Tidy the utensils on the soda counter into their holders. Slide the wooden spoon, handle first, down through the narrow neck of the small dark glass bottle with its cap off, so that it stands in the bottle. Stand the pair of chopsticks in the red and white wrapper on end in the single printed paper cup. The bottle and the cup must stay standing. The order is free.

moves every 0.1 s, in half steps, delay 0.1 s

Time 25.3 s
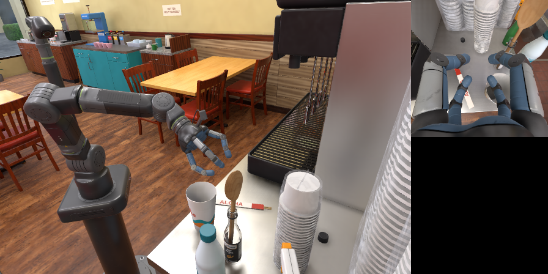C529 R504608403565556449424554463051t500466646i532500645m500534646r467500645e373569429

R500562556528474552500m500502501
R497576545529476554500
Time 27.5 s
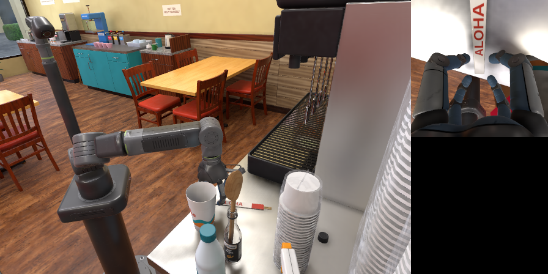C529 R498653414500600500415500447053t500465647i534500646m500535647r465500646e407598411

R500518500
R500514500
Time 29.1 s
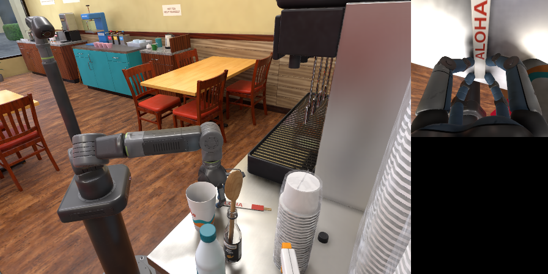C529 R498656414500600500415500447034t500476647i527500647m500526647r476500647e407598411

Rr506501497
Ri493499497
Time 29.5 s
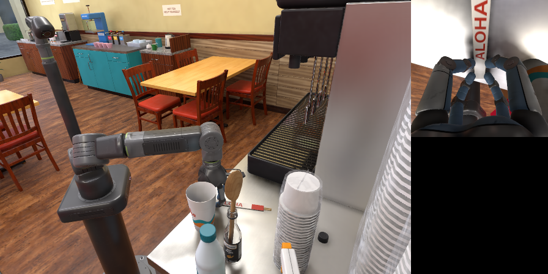C529 R498656414500600500415500447028t500479645i523502645m501523645r478499645e407598411

hold
hold
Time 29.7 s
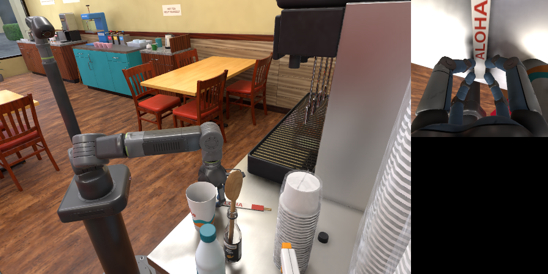C529 R498656414500600500415500447027t500479645i523501645m502523645r478499645e407598411

R500498500
R501490502
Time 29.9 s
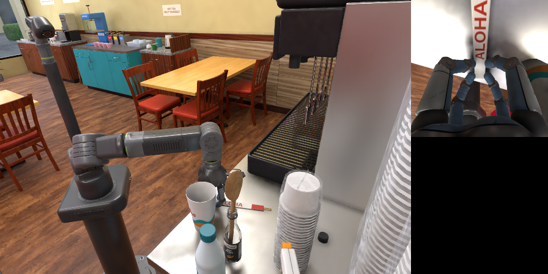C529 R498656414500600500415500447027t500480645i523501645m502522645r478499645e407598411

R499470504496496501500
R498446507492490502500
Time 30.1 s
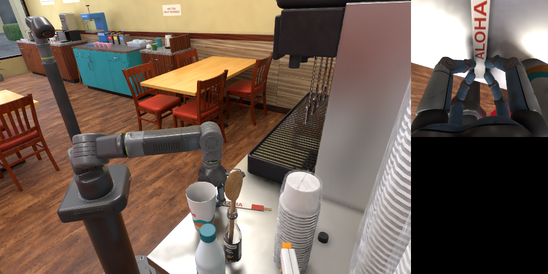C529 R498655414500600500415500447026t500480645i523502645m502521645r479498645e407598411

R495422512485480505500
R493408517476468510500
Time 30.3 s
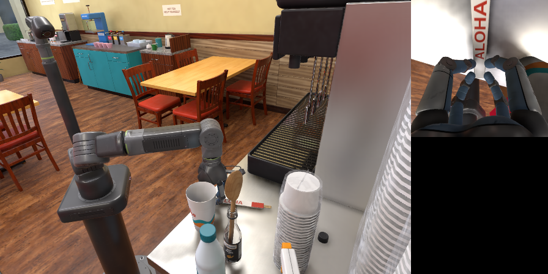C529 R498652414499600499416499445026t500480645i523502645m502521645r479498645e407597412

R492398515468460512500
R490396509465454515500e516458558
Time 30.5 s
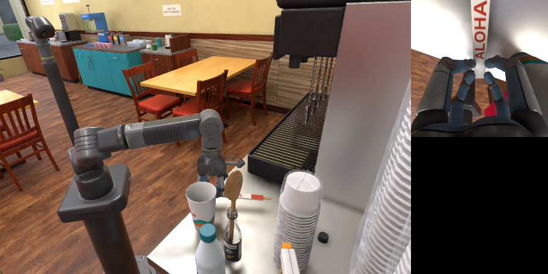C529 R497643416497600491423492437026t500480645i523501645m502521645r479498645e409592417

R491396497465452515500e513460557
R490398488465450517500
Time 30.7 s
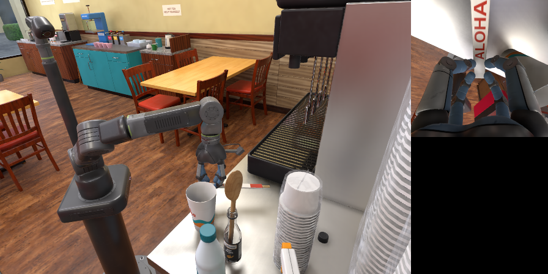C529 R496634416495598480432482429026t500480645i523501645m502521645r479498645e410589422

R489398478464450519500
R489400472465450521500e504464553
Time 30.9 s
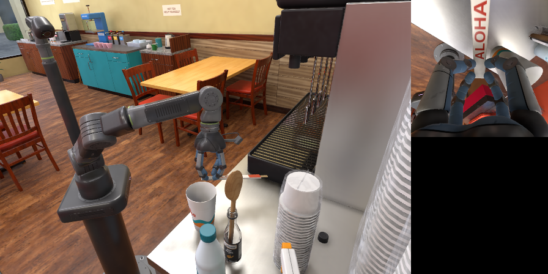C529 R496627415494596472441475424026t500480645i523501645m502521645r479498645e410587424

R489402466466452525500e500462556
R488402462465452528500e497462559
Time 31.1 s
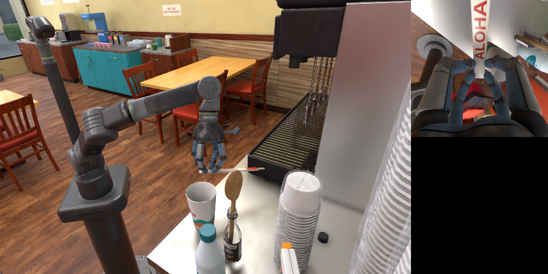C529 R495617412493591459458461418026t500480645i523501645m502521645r479498645e411583431

R489404457465454529500e498472549
R491404457463454530500e500478540
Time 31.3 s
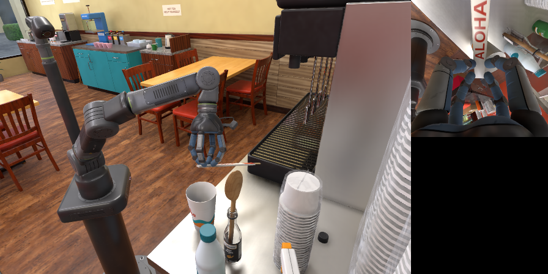C529 R494609408493586450472450418026t500480645i523501645m502521645r479498645e411581435

R490406455464456532500
R492406454463458536500
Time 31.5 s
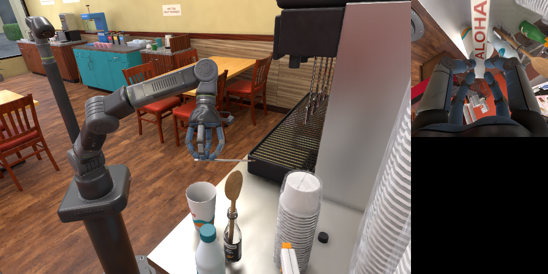C529 R493601404493580440488440421026t500480645i523501645m502521645r479498645e411579438

R493408456464460538500
R495408456464462540500
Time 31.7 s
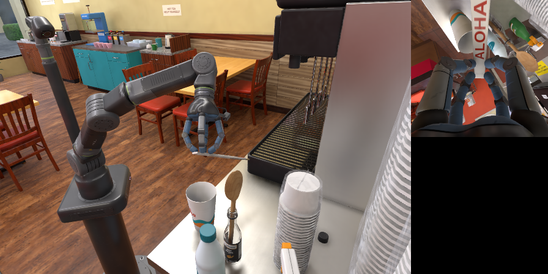C529 R492593400493573432503432427026t500480645i523501645m502521645r479498645e411579440

R493412458463462543500
R495418457462464545500
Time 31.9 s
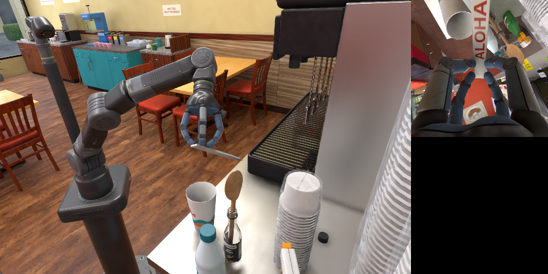C529 R492585396493564424519426436026t500480645i523501645m502521645r479498645e411578441

R493428456460468548500
R493440456460470548500
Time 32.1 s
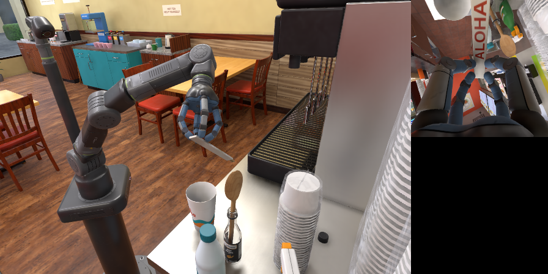C529 R491578393493555417535423447026t500480645i523501645m502521645r479498645e410577442

R488456455462474547500
R489472457464476547500
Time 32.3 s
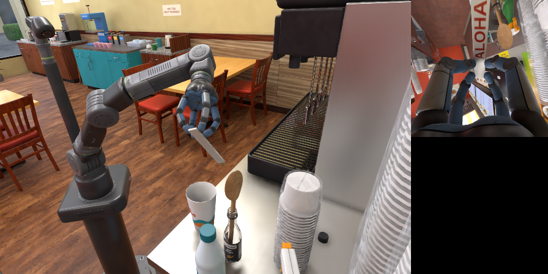C529 R491572389493544410550424459026t500480645i523501645m502521645r479498645e408576442

R491486465470482538500
R494496475477488528500
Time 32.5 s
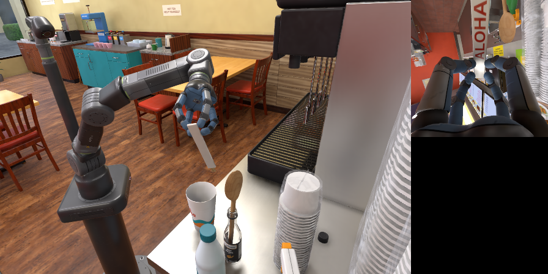C529 R490570385495534406562427470026t500480645i523501645m502521645r479498645e405574441

hold
R498500494494496506500
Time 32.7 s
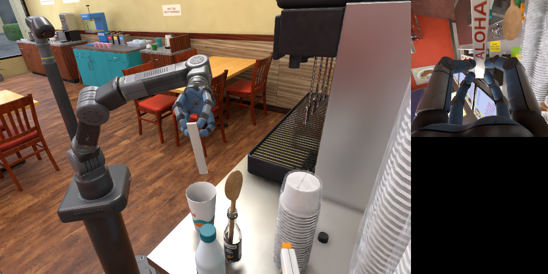C529 R489569383495528404568430476026t500480645i523501645m502521645r479498645e403573441

R499500498499498502500
hold
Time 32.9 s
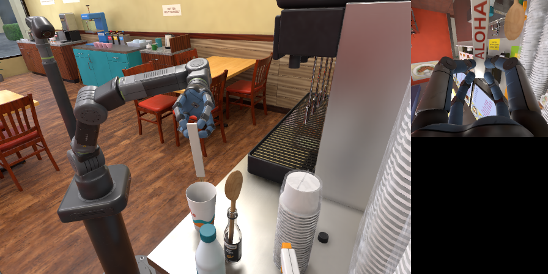C529 R489569383496526404570431478026t500480645i523501645m502521645r479498645e403573441

hold
R500500500
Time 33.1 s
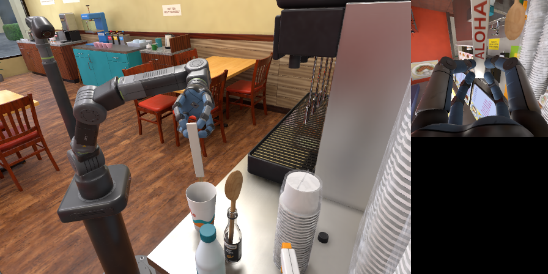C529 R489569382496526403570432479026t500480645i523501645m502521645r479498645e402573441

hold
hold
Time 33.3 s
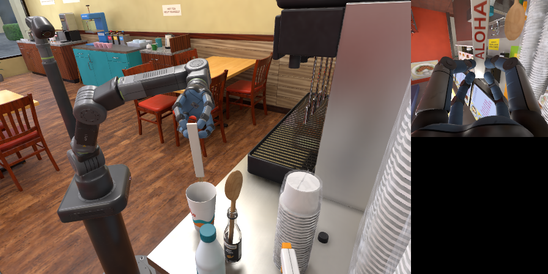C529 R489569382496526404570432479026t500480645i523501645m502521645r479498645e402573441

R500512500
R500526500
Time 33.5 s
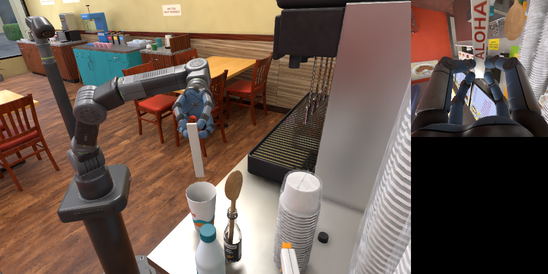C529 R489569382496526404570432479026t500480645i523501645m502521645r479498645e402573441

R500556500e491496499
R500582500500502500500e490496495
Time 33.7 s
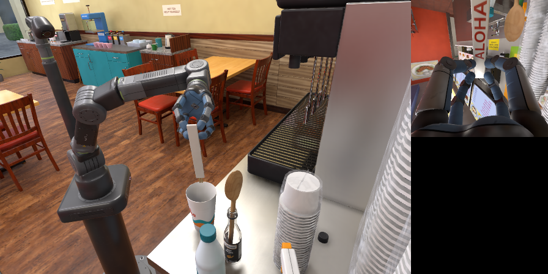C529 R489572382496526404570432479026t500480645i523501645m502521645r479498645e402572440

R499606498e491500492
R499618498
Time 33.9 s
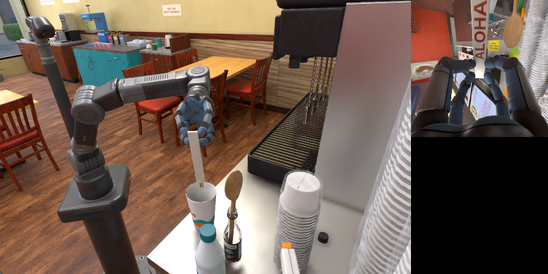C529 R489579382496526403570432479026t500480645i523501645m502521645r479498645e401572440

R500622500
R500618500
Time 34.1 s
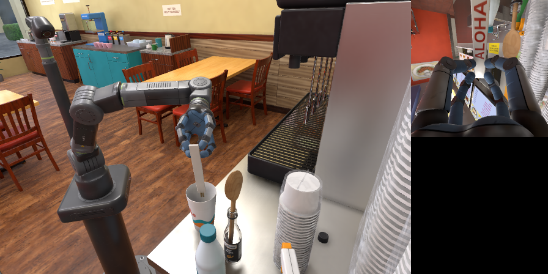C529 R489588382495526403570432479026t500480645i523501645m502521645r479498645e401573438

R500600500
R500580500
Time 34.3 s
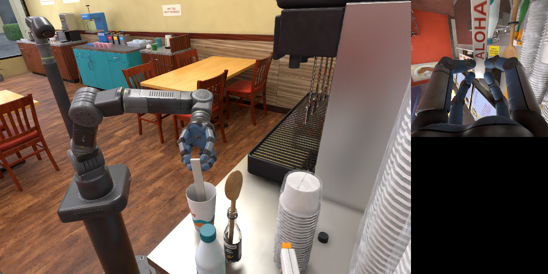C529 R489598382495526403570432479026t500480645i523501645m502521645r479498645e401574436

R500554500e506506494
R500532500
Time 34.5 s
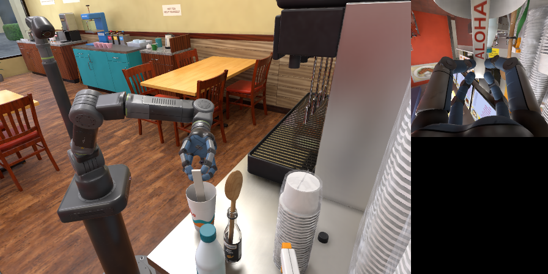C529 R489605382495526403570432478026t500480645i523501645m502521645r479498645e402575435

hold
R500506500
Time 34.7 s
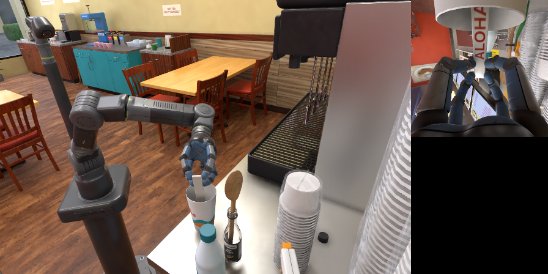C529 R489607382495526403570432478026t500480645i523501645m502521645r479498645e402575435

hold
hold
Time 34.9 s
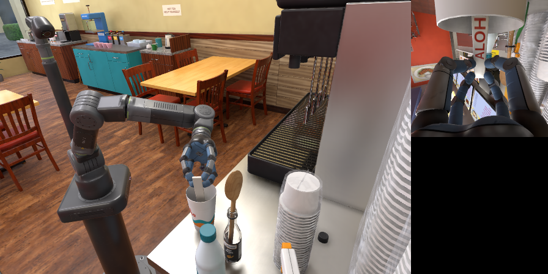C529 R489608382495526404570432478026t500480645i523501645m502521645r479498645e402575435

hold
Ri496499498
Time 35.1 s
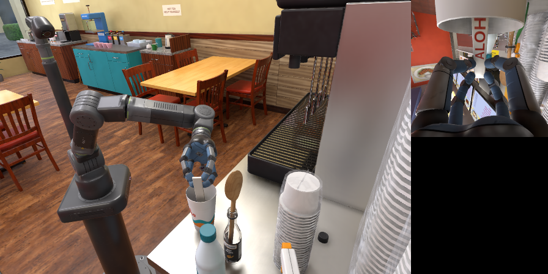C529 R489608382495526404570432478026t500480645i523501645m502521645r479498645e402575435

Rt500499500i499499499m498500499r501502499
Rt500493501i505499501m498506501r494502501
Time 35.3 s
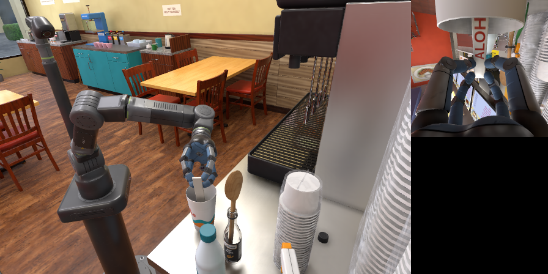C529 R489608382495526404570432478026t500480645i522502645m502521645r479498645e402575435

Rt500489501i509498501m498510501r490502501
Rt500490502i509499502m498510502r489502502
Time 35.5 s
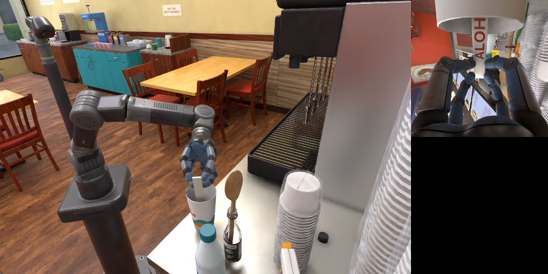C529 R489608382495526404570432478031t500476646i524501645m501524645r477499645e402575435

Rt500494501r493501501
hold
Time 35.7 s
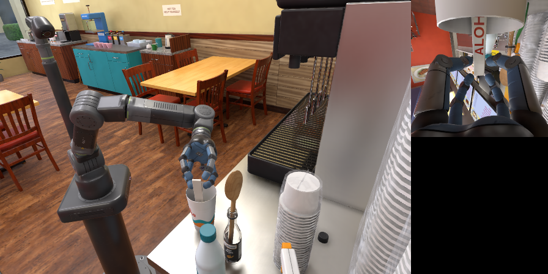C529 R489608382495526404570432478044t500470647i530500646m500530646r470500646e402575435

Rr499500500
R501498504i501500500
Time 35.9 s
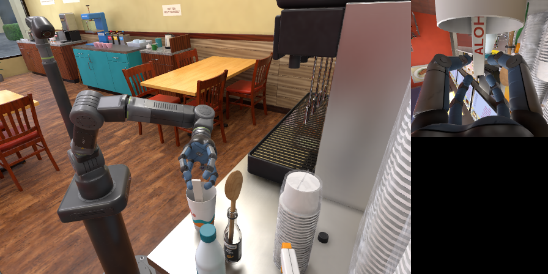C529 R489608382495526404570432478047t500468647i531500647m500532647r468500647e402575435

R501492516
R502480533
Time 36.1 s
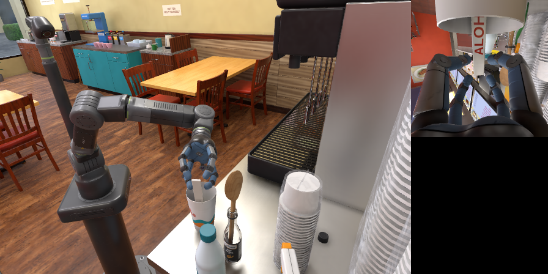C529 R489608382495526404570432478048t500468647i532500647m500532647r468500647e402575436

R503462558
R503446577
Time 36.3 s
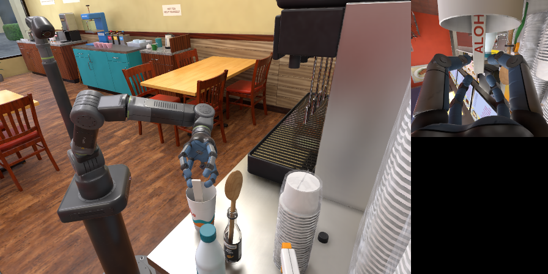C529 R490606385495526404570432478048t500468647i532500647m500532647r468500647e402574437

R503432585
R503424585
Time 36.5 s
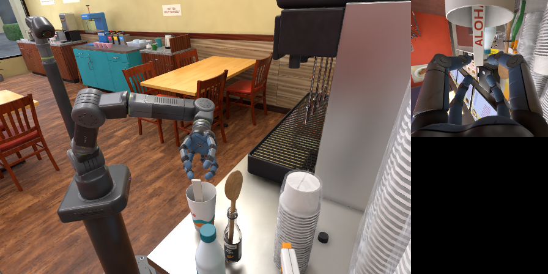C529 R490601392495526404570432478048t500468647i532500647m500532647r468500647e403573439

R502432568500500500500e504490534
R502446554
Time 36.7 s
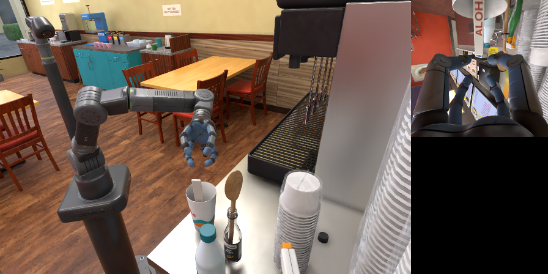C529 R490595399495526404570432478048t500468647i532500647m500532647r468500647e403573442

R501468531
hold
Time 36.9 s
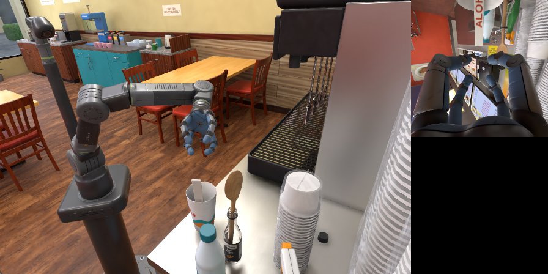C529 R490590403496526404570432478048t500468647i532500647m500532647r468500647e403572444

hold
hold
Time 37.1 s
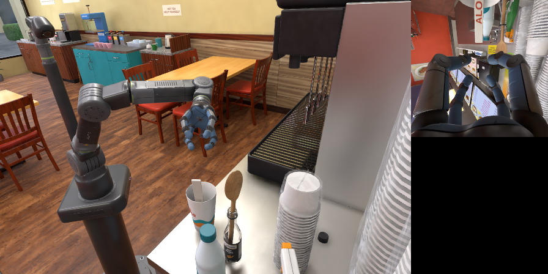C529 R490589404496526404570432478048t500468647i532500647m500532647r468500647e404572444

hold
hold
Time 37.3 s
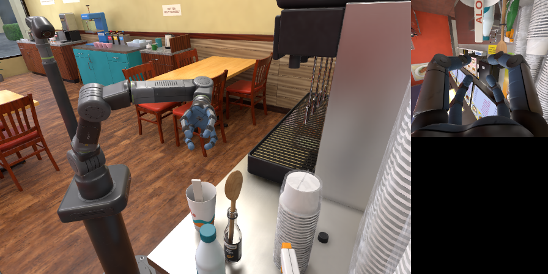C529 R490589404496526404570432478048t500468647i532500647m500532647r468500647e404572444

hold
hold
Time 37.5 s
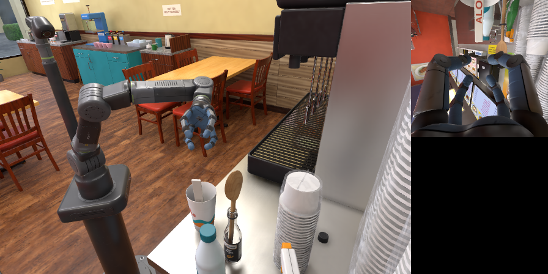C529 R490589404496526404570432478048t500468647i532500647m500532647r468500647e404572444

hold
hold
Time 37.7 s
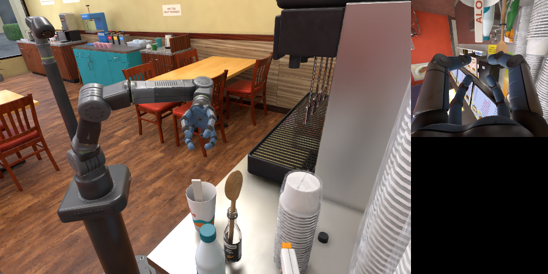C529 R490589404496526404570432478048t500468647i532500647m500532647r468500647e404572444

hold
hold
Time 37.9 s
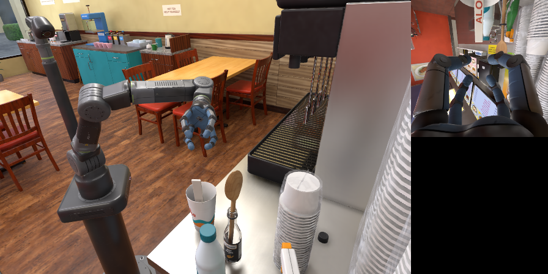C529 R490590404496526404570432478048t500468647i532500647m500532647r468500647e404572444

hold
hold
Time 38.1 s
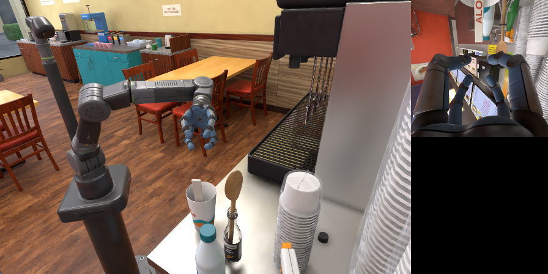C529 R490590404496526404570432478048t500468647i532500647m500532647r468500647e404572444

hold
hold
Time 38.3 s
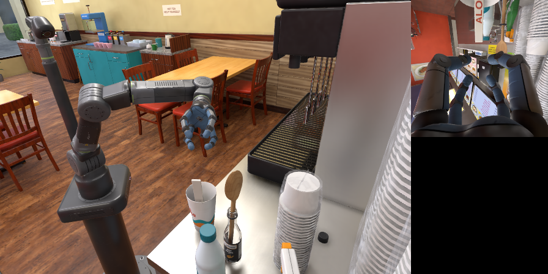C529 R490590404496526404570432478048t500468647i532500647m500532647r468500647e404572444

hold
hold
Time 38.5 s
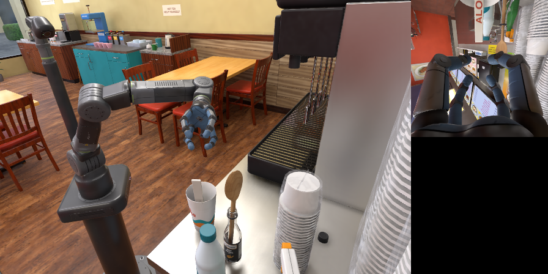C529 R490590404496526404570432478048t500468647i532500647m500532647r468500647e404572444

done
